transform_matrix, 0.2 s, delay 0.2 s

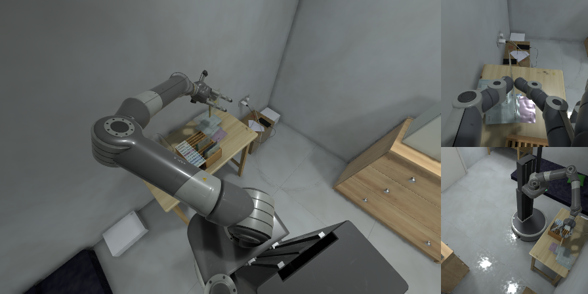R 717 -202 336, 31 -71 -64, -94 -34 -7, 0, tips 0 -13 177, 30 118 163, 0 10 180, -30 116 164. Base. Head -28 55. Camera 4 124 931, 51 -27 -82, -47 -88 0
matrix: 0.170 -0.937 0.305 0.717 -0.620 -0.342 -0.706 -0.202 0.766 -0.069 -0.639 0.336; gripper: 0.000; thumb: 0.000 -0.013 0.177; index: 0.030 0.118 0.163; middle: 0.000 0.010 0.180; ring: -0.030 0.116 0.164
base: 0.000 0.000 0.000
head: -0.488 0.959

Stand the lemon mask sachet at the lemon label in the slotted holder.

matrix: 0.168 -0.942 0.292 0.723 -0.594 -0.333 -0.732 -0.196 0.787 -0.050 -0.615 0.337; thumb: 0.000 -0.009 0.175; index: 0.030 0.120 0.162; middle: 0.000 0.002 0.177; ring: -0.030 0.121 0.160
head: -0.486 0.960
